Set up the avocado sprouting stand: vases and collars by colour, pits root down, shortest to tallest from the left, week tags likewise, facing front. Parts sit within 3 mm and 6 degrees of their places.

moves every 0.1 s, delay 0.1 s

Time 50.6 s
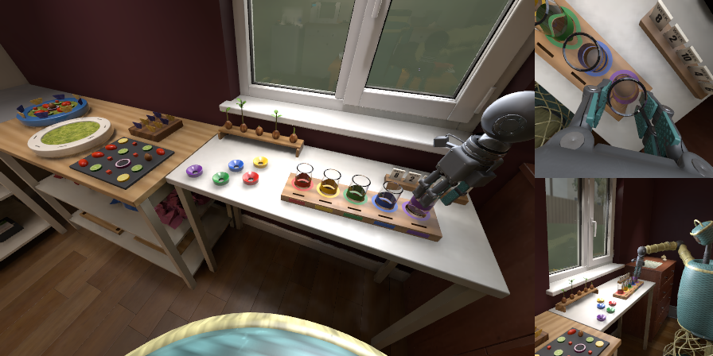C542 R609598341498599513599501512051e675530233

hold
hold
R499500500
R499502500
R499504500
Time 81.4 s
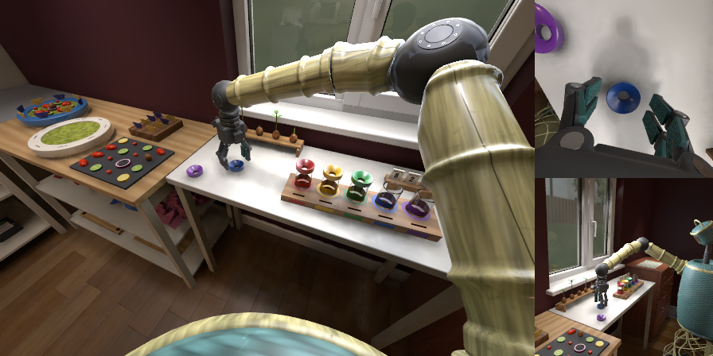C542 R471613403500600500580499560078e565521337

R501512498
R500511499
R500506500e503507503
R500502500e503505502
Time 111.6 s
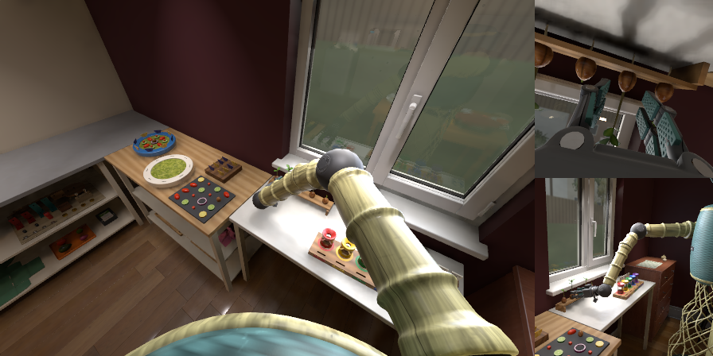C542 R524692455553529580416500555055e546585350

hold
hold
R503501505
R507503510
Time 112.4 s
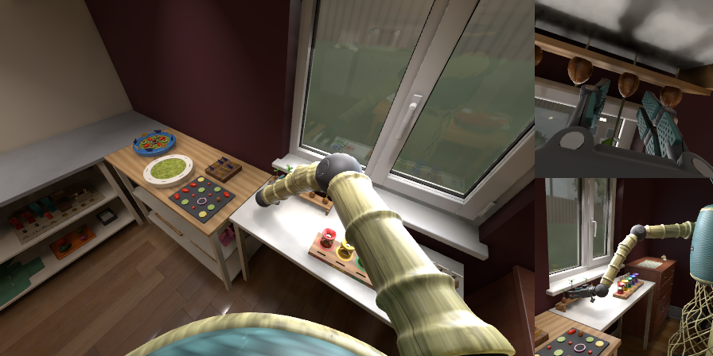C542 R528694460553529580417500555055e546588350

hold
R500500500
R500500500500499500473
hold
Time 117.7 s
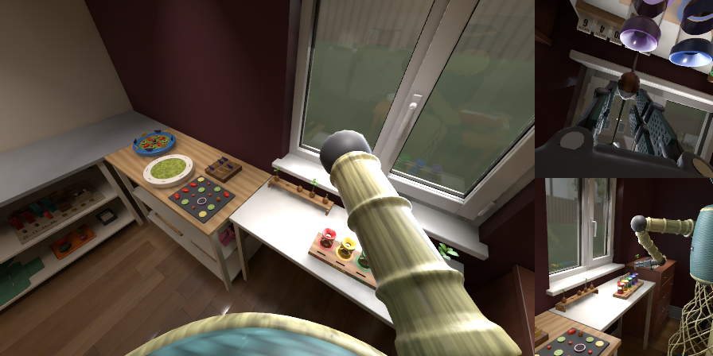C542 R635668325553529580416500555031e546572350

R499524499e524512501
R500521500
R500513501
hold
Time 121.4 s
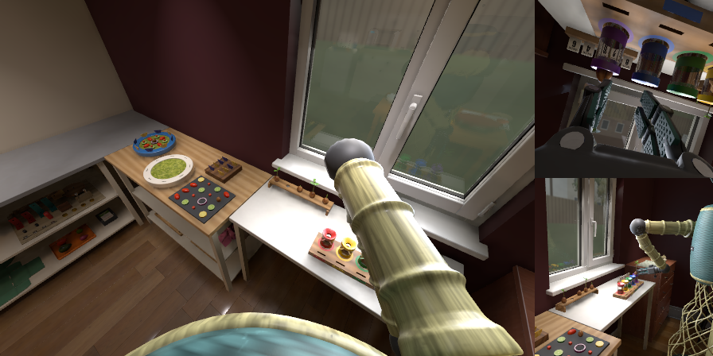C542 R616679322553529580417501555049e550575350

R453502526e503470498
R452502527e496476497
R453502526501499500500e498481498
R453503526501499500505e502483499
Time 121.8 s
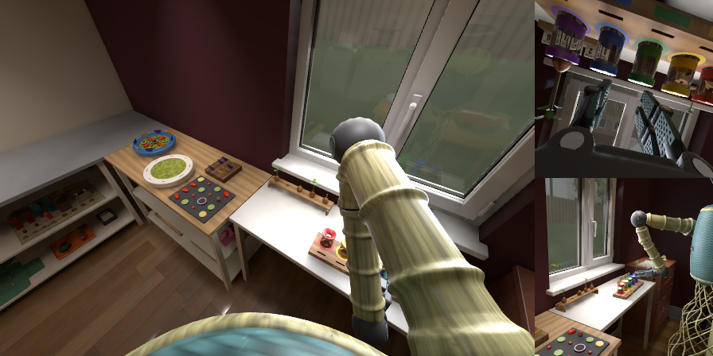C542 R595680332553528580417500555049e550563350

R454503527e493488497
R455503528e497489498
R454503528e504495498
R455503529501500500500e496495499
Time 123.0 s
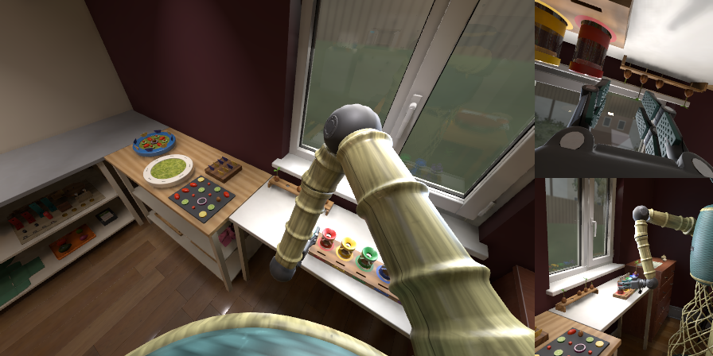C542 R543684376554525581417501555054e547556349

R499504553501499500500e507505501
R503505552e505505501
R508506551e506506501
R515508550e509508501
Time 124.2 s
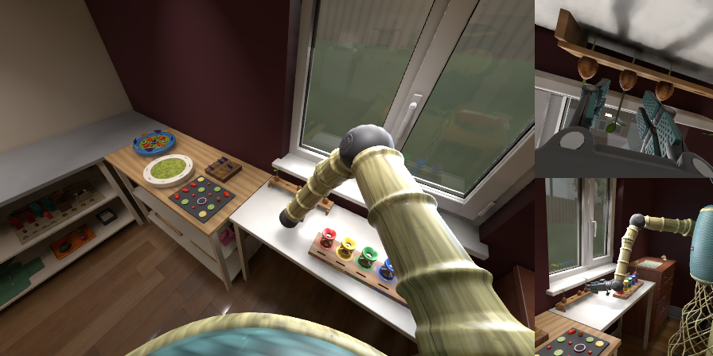C542 R555692432554524581417500555054e558568350

hold
hold
hold
hold
R501500500
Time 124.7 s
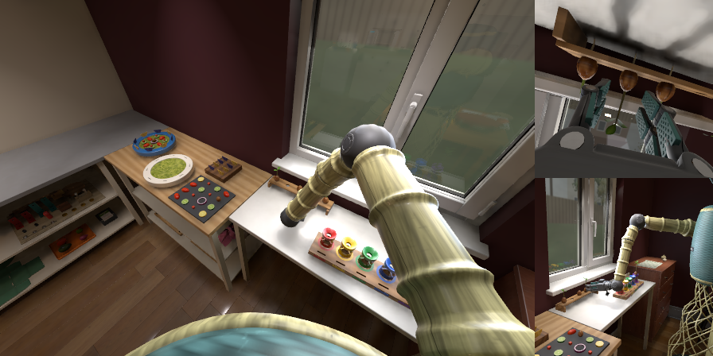C542 R556692432553524581416500555054e558568350

hold
hold
hold
R502501505
R505503511
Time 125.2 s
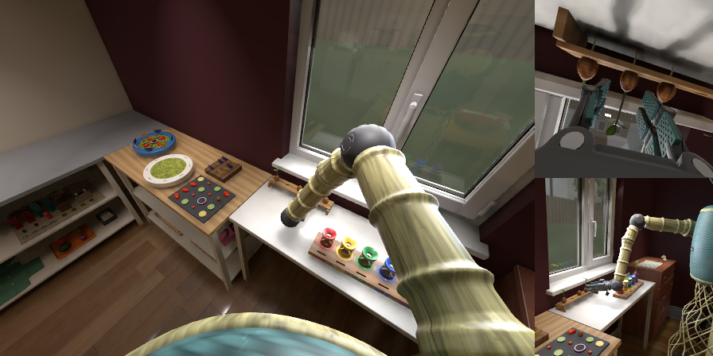C542 R556692432553524581416500555054e559568350

R507505513
R508505513
R506503509
R504500505
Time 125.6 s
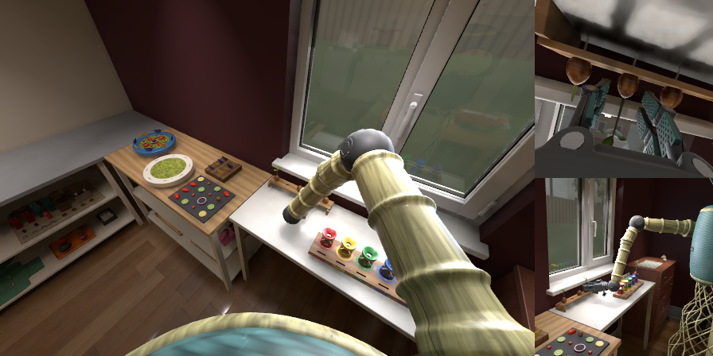C542 R559694438553524581416500555054e559571350

hold
hold
R500500500500500500474
hold
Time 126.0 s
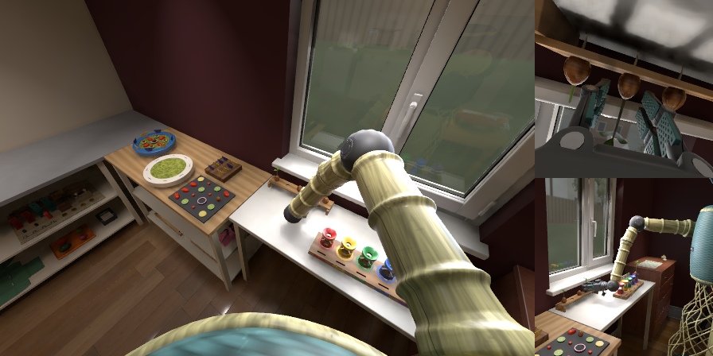C542 R560694439553524581416500555054e559572350

hold
hold
hold
hold
R499491499500500500495e502493500
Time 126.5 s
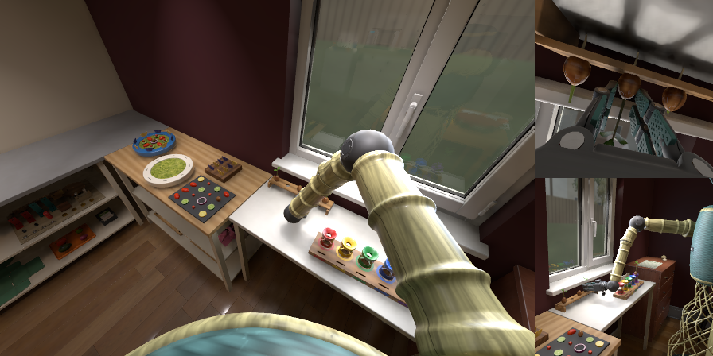C542 R560694439553524581416500555032e559572350

R498480497e505482499
R498473496
R499471493
R504470485
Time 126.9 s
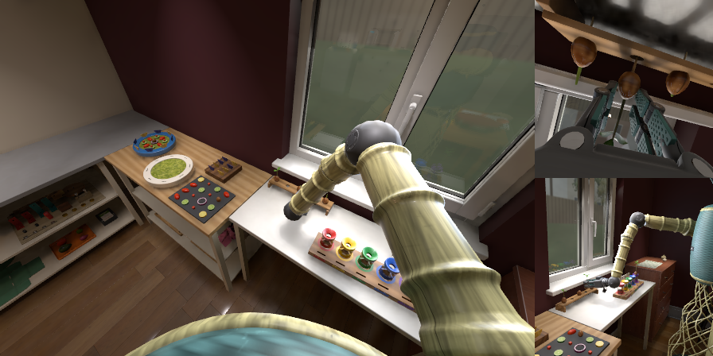C542 R559686438553524581416500555032e560566350

R511471475e511465494
R519475465e517467493
R524479458e518469492
R526482454e517474492
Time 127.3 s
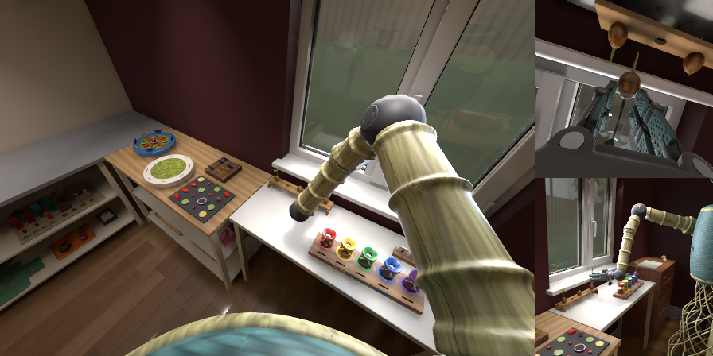C542 R565674425553524581416500555032e565551347

R526485453e517478492
R527488453e519481492
R528490453e519484492
R529491453e519486492
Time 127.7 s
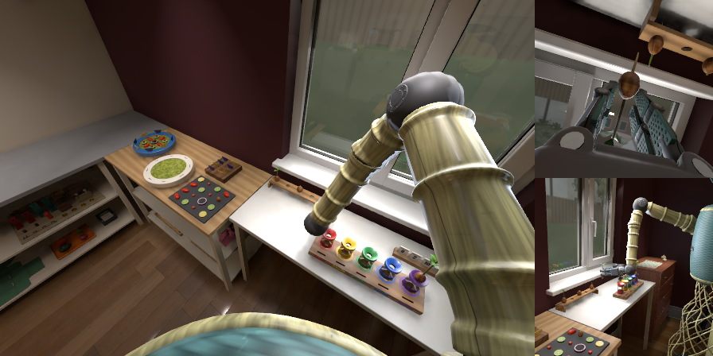C542 R576668404553524581416500554032e573539343

R529492453e519489493
R528493453e520492493
R529494452e518494494
R530496452e519498494
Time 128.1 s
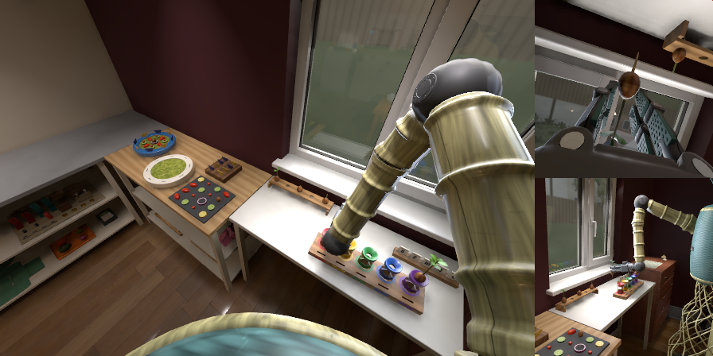C542 R590664381553524581416500554032e583533339

R529497453e505498498
R529498453e479500504
R528498453e458504510
R528499453e465511511
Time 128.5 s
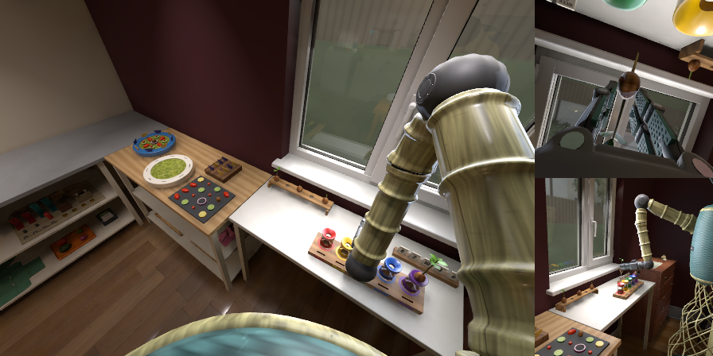C542 R602663360552524582416500554032e577532340

R529500453e478520510
R530505455e489528510
R527509458e491535511
R519513469e488539511
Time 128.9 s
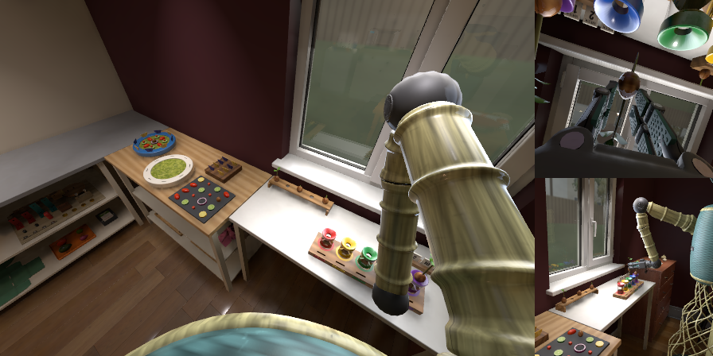C542 R613664343553525581416500554032e571539344

R511517481e494535509
R504523492
R502526497
R501525500e491531505
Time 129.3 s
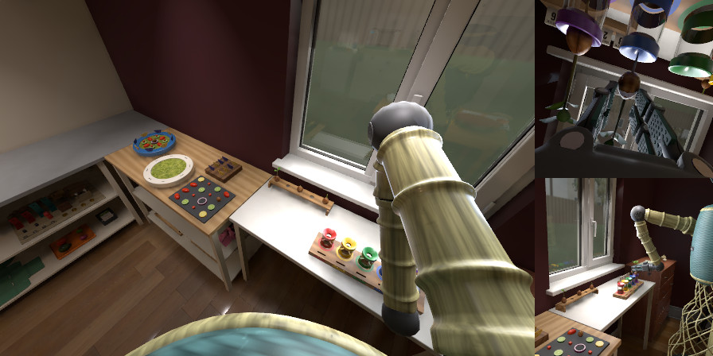C542 R618673336553524581417500555032e570554348

R500521500e478528506
R498512500e483519503
hold
R500500500500500500500
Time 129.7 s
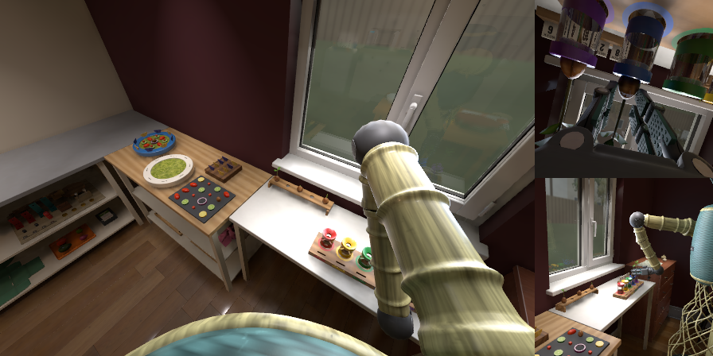C542 R618680335553524581416500555032e565565349

hold
hold
R499499500
R499499500
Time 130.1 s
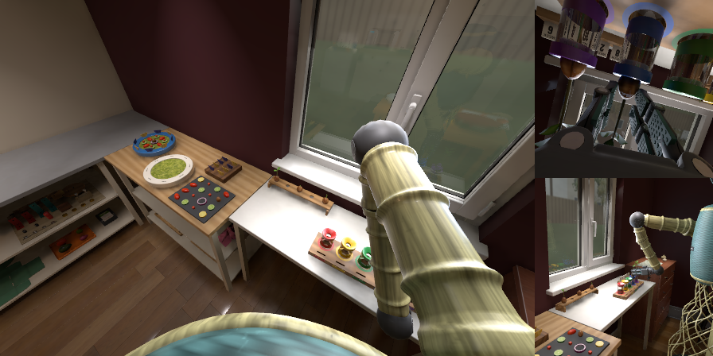C542 R618680336553524581416500555032e564565350

R499499500
hold
hold
R500500500
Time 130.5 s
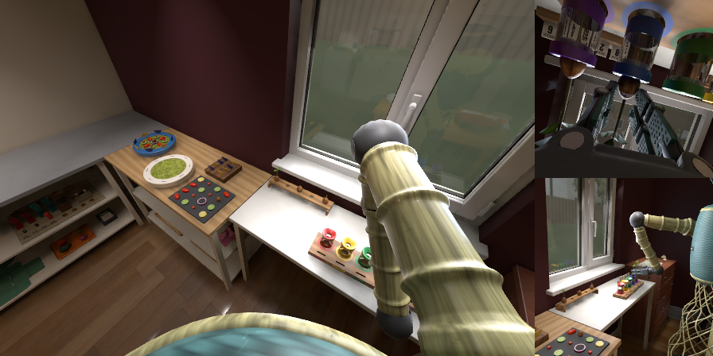C542 R617680336553524581416500555032e564565350

R501502501
R501504502
R500505501
R499505500
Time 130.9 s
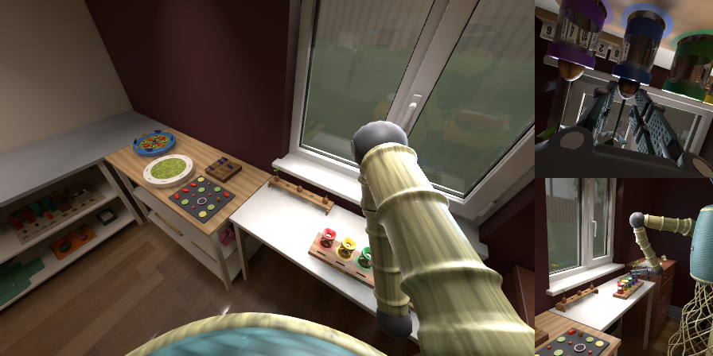C542 R618681336553524581416500555032e564566350

hold
R500500500
hold
hold
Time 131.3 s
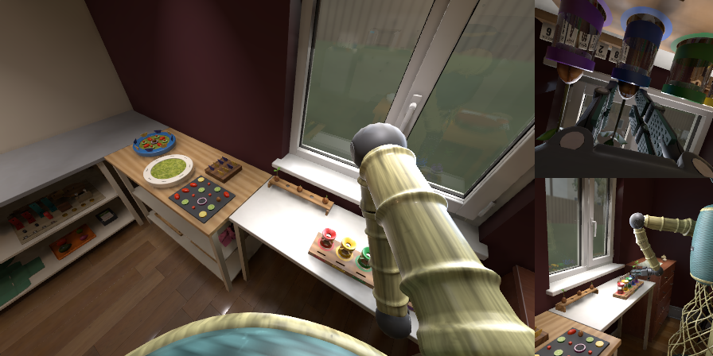C542 R618682336553524581416500555032e564567350

hold
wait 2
R499500500500500500518
hold
hold
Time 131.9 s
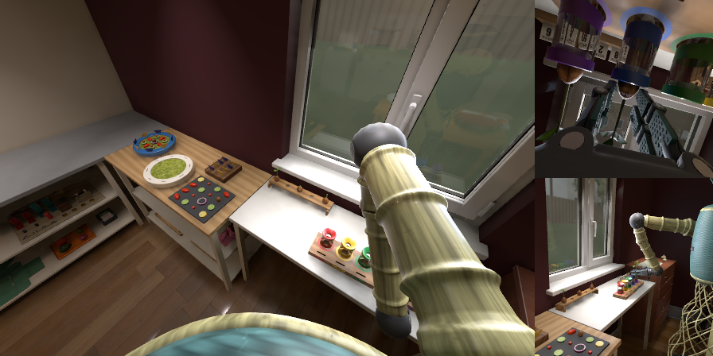C542 R617682336553524581416500555050e564567350

hold
R500499499
R496498494
R491496487
R484494485
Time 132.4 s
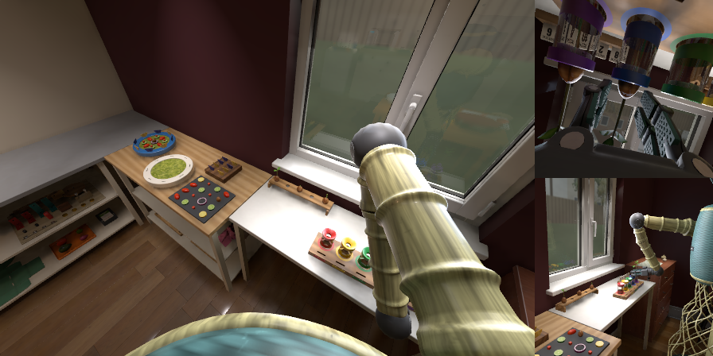C542 R616681335553524581416500555050e563567350

R476494486
R466495496e484496500
R457496508e477486500
R453496519500500500500e471480498
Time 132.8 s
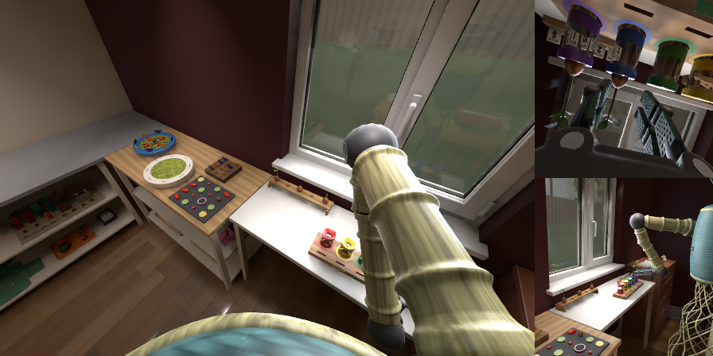C542 R607679330553524581416500555050e559567350

R452498524e470477498
R454499529e491478497
R456499532499500501500e503477496
R458499534e495477496
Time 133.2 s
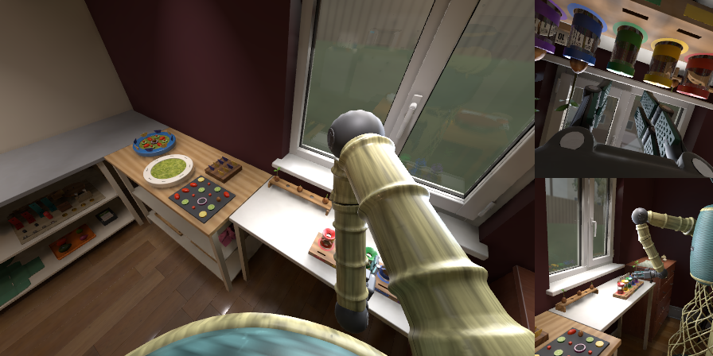C542 R587678340554524581417500555050e550558349

R459498535500500501505e503483497
R459498537e509486498
R462497540e499486497
R464498541499499500500e495489497
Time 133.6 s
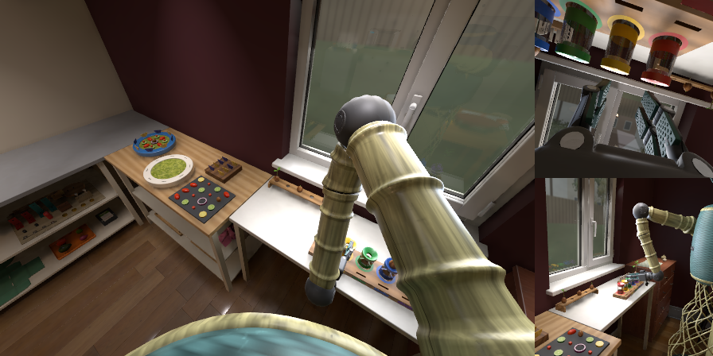C542 R566677358555525580417500556055e550549347

R465497541499499500500e510494499
R466497542e510497500
R469499544e496497499
R469500544500499501500e496501500
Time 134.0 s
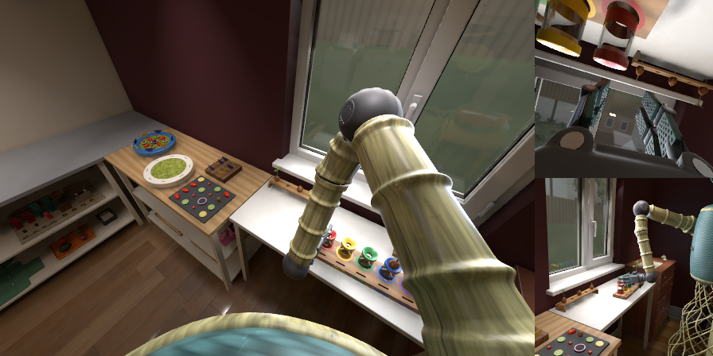C542 R551676376555526580417501556055e550547347

R468500544e509507502
R469501545499500501500e508511503
R471503546e495510502
R470504545e487512502
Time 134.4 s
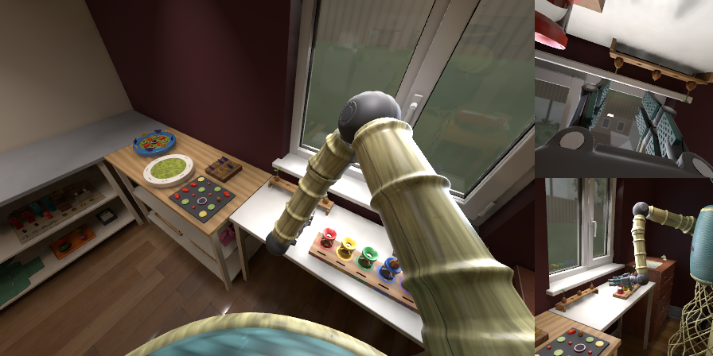C542 R539676394555527579418500557055e552549348

R469505544e499521504
R470506545e505527505
R473508545e496527504
R473509545500499501500e484523502
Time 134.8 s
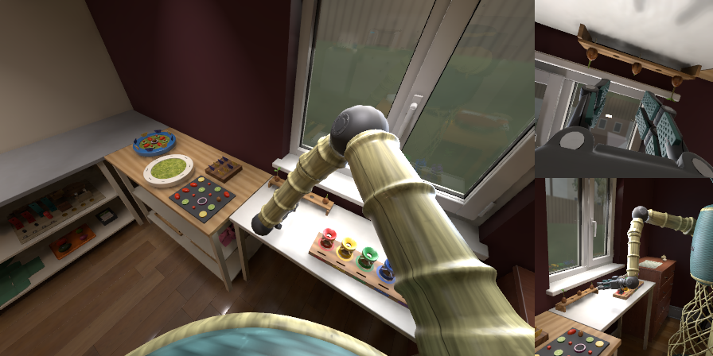C542 R526678414555527579418500557055e550558349

R471509545e485528502
R471510545e497537502
R475512546499499501500
R480514548
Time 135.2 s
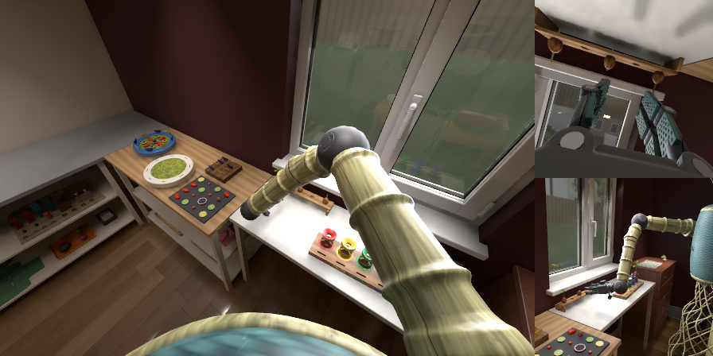C542 R512682436555528579418500557055e543575350

R481513549500499500500e479540497
R487513544e487542496
R498514540
R508512533
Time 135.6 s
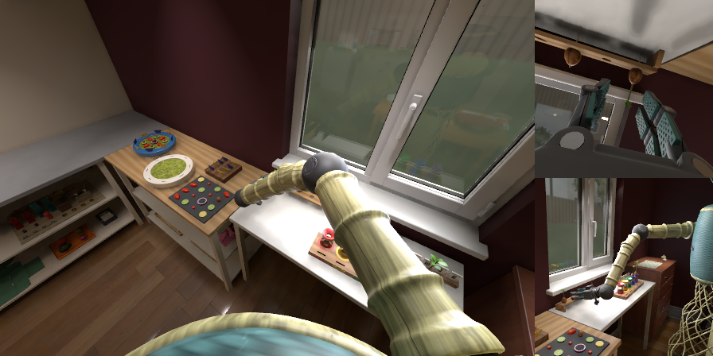C542 R506688455555529578418500558055e537589349

R511509523
R509505512
hold
hold
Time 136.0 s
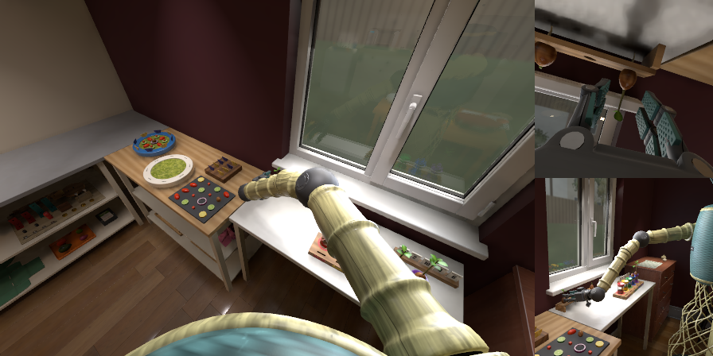C542 R509692465555529579418500557055e534598347

R501500500
hold
R503502504
R506504509
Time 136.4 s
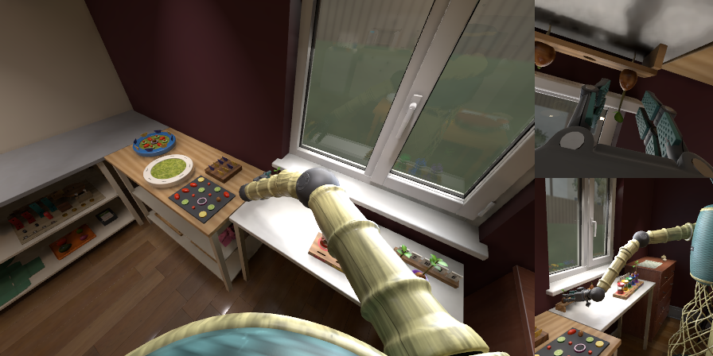C542 R509692465554529579418500557055e534598347

R509505513
R509506513e502516497
R507504511
R505502506
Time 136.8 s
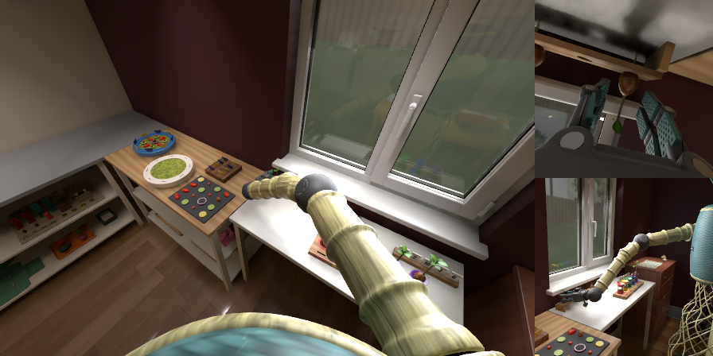C542 R512693470554529579418500557055e534603346

R502501503
hold
hold
R500499499500500500473
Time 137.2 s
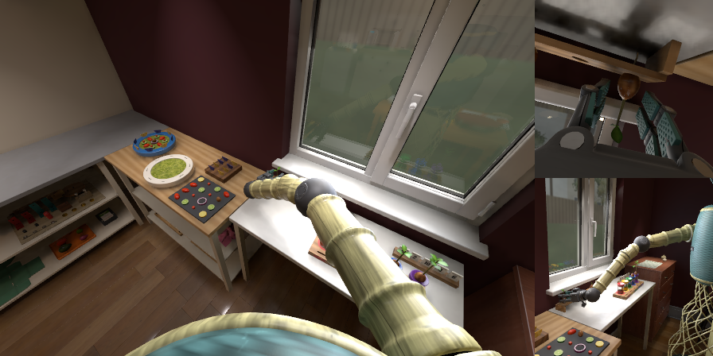C542 R513694473554529579418500557055e534606346

hold
R500499500
hold
R500500500
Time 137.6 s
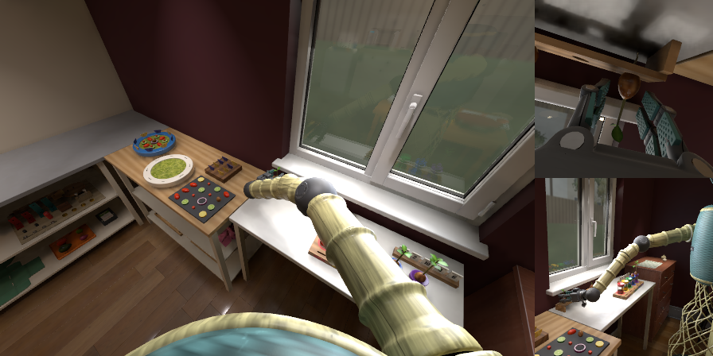C542 R513694472554529579418500557055e534605346

hold
R500500500
hold
R500500500500500500496
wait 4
R501501500
hold
hold
R500492499
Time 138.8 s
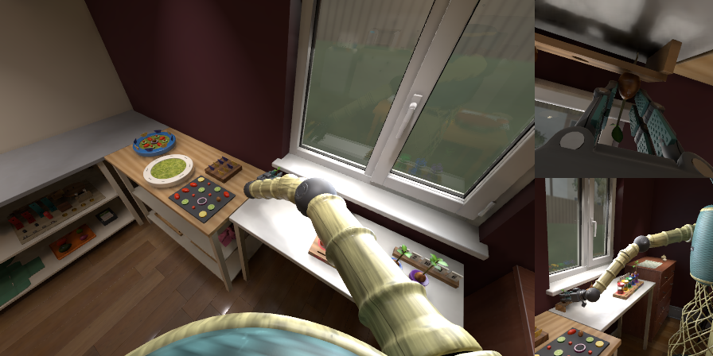C542 R514694473554529579418500557031e534605346

R499482497
R499473496
R499470494e511467506
R505469487e519461507
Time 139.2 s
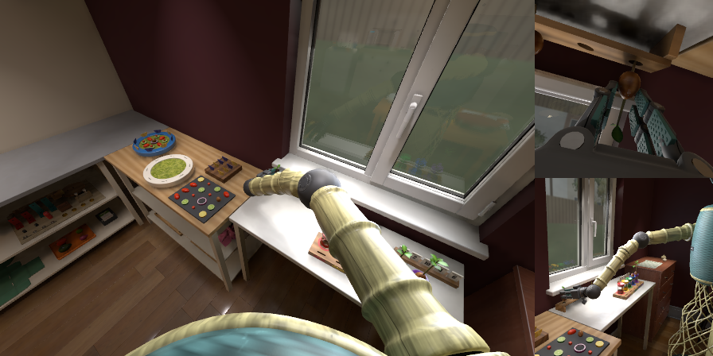C542 R513688471554529579417500556031e535597348

R512471477
R521475468
R527480460e532453502
R530484457e533459500
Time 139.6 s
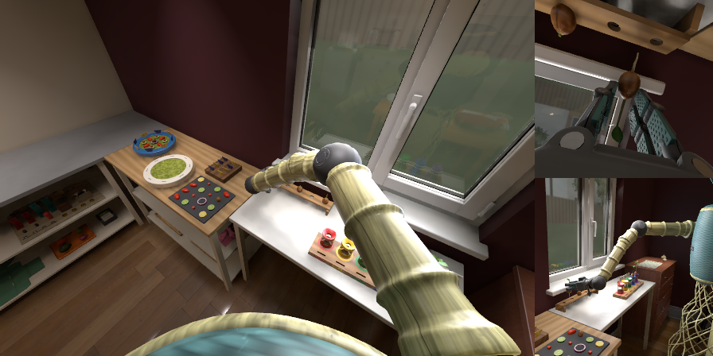C542 R518676462554529579417500556031e545577350

R532487457e532464498
R532489457e529466496
R532491456e528470495
R532493455e527474494
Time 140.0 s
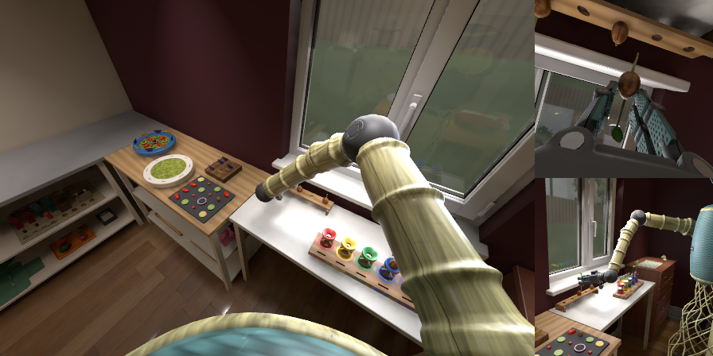C542 R531670443553529579417500556031e559560349

R533493456e526478494
R533494456e526479493
R533495456e525482493
R533496456e526483492
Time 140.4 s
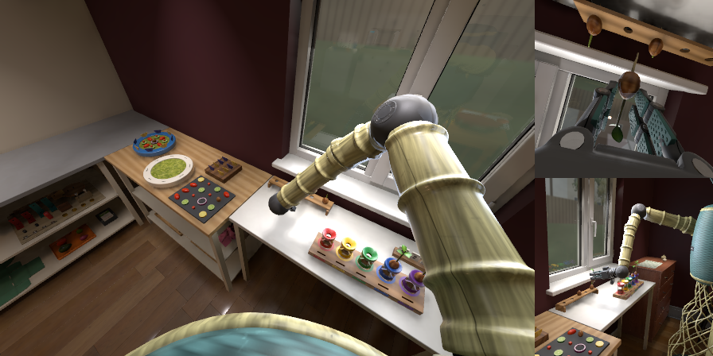C542 R544666424553529579417500556031e571549346

R533496456e524486492
R533496456e525486491
R533497456e525489491
R533498456e525490491
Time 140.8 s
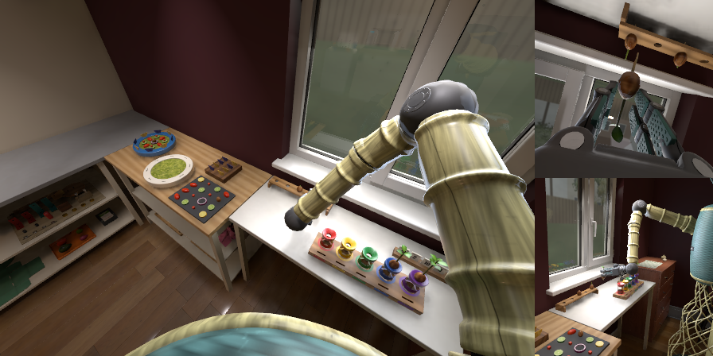C542 R560664402554529579417500556031e585541341

R534498456e524492491
R534498456e523494491
R533499456e509490494
R533499456e494486497
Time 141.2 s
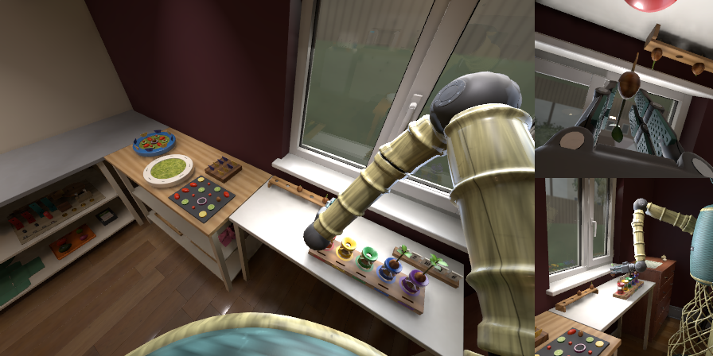C542 R575663383554529579417500556031e593536338

R532499456e481485500
R532500456e475489503
R533502456e476497505
R532505459e470505508
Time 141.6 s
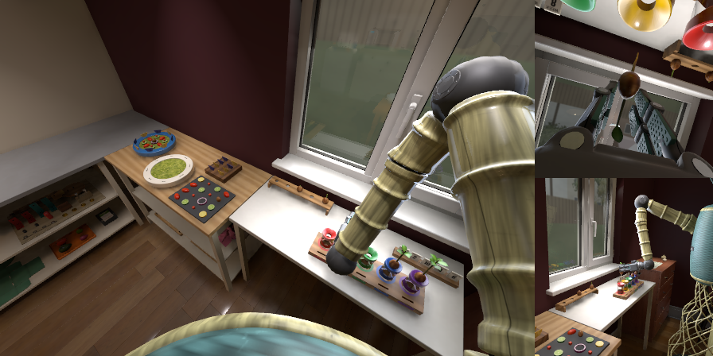C542 R587663366553529579417500556031e587532338

R529509462e462513512
R521513472e471522512
R512517484500501499500e479526512
R506523493e477530512
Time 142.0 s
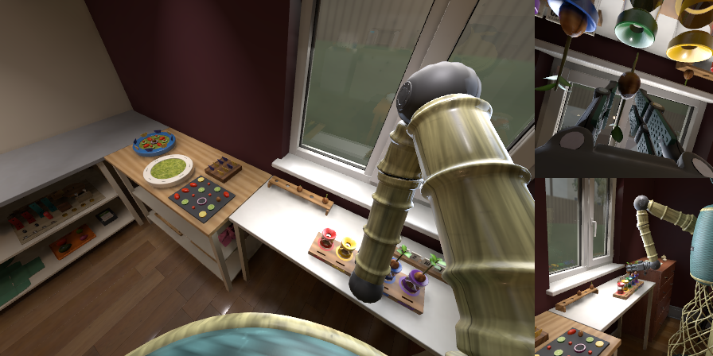C542 R599666350554529579417500556031e575536342

R502526497e484532510
R499524500
R499520500
R500512500
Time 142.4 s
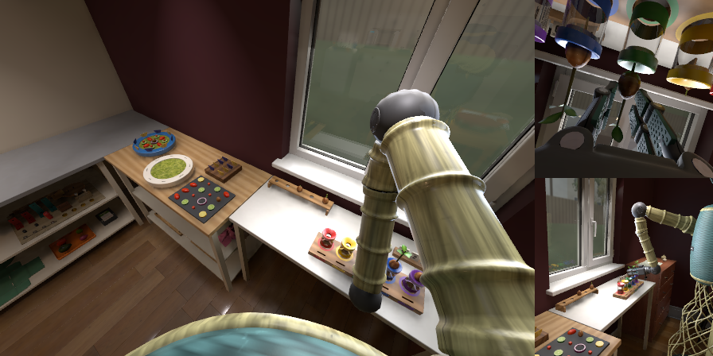C542 R601678348555528579418500557031e569551347

R500504499
hold
hold
hold
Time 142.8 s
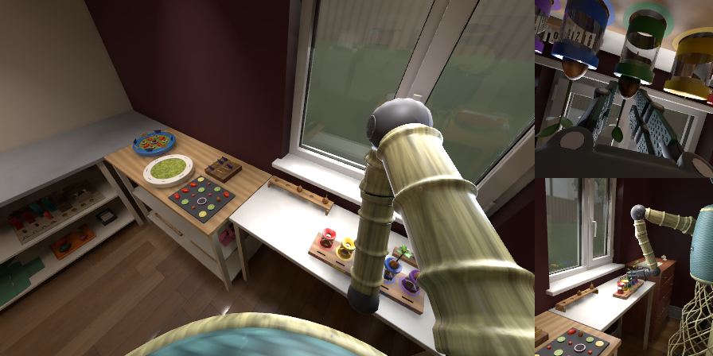C542 R601680348554528579418500557031e569552347

hold
R499501500
R499502500
R499503500
R499505500
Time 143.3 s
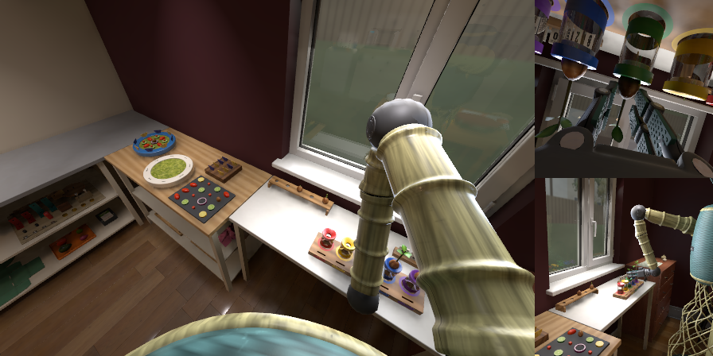C542 R601681348554528579418500557031e569553348

R499505500
R500504500
R500500500
hold
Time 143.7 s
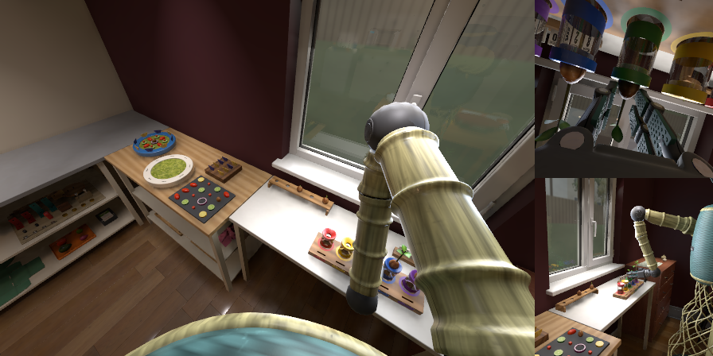C542 R601682348555528579418500557031e568555348

hold
R500500500
hold
hold
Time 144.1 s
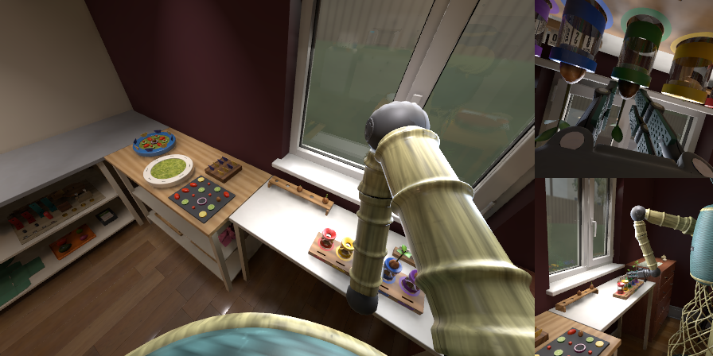C542 R600682348554528579418500557031e568554348

R500500500500500500519
hold
hold
hold
